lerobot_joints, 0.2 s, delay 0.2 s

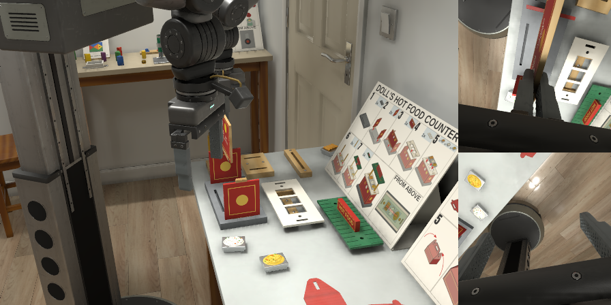R joints 97 43 -109 113 -75 -1 159, 476 -296 330, 0 0 -100, 0 -100 0, 110. L joints 86 13 -118 129 -70 -21 147, 332 127 242, 0 0 -100, 83 55 0, 5. Torso joints 945. Base. Camera 806 -953 691, -36 83 -42, 93 37 -4
{"right_j1.pos": 97.1, "right_j2.pos": 42.6, "right_j3.pos": -109.1, "right_j4.pos": 112.5, "right_j5.pos": -74.9, "right_j6.pos": -0.6, "right_j7.pos": 159.0, "right_grip.pos": 100, "left_j1.pos": 86.0, "left_j2.pos": 12.8, "left_j3.pos": -117.5, "left_j4.pos": 129.3, "left_j5.pos": -69.6, "left_j6.pos": -20.9, "left_j7.pos": 147.4, "left_grip.pos": 5, "t1.pos": 944.6, "forward.pos": 0.0, "left.pos": 0.0, "turn_left.pos": 0.0}

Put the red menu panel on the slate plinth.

{"right_j1.pos": 97.1, "right_j2.pos": 42.4, "right_j3.pos": -109.1, "right_j4.pos": 112.5, "right_j5.pos": -74.9, "right_j6.pos": -0.5, "right_j7.pos": 159.2, "right_grip.pos": 100, "left_j1.pos": 81.6, "left_j2.pos": 4.3, "left_j3.pos": -119.9, "left_j4.pos": 123.8, "left_j5.pos": -68.3, "left_j6.pos": -23.8, "left_j7.pos": 151.4, "left_grip.pos": 0, "t1.pos": 943.9, "forward.pos": 0.0, "left.pos": 0.0, "turn_left.pos": 0.0}
